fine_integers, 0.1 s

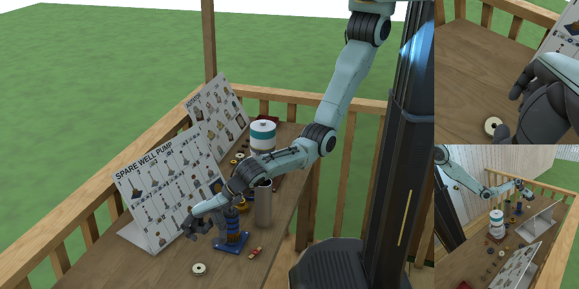R 614 506 112, 7 34 -94, 97 -24 -1, 27, tips 22 24 129, 22 88 130, 8 52 89, -13 48 79. Base. Camera 474 1443 994, 8 -86 -50, -100 -7 -4
61397,50589,11237,-22760,-17822,-3975,2673,2197,2419,12914,2236,8758,12985,784,5246,8915,-1330,4844,7940,0,0,0

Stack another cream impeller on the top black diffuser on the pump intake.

63060,51045,7089,-23532,-16530,-4635,2763,2210,2370,12850,2209,8876,12988,777,5251,8943,-1320,4850,7954,2,0,-1
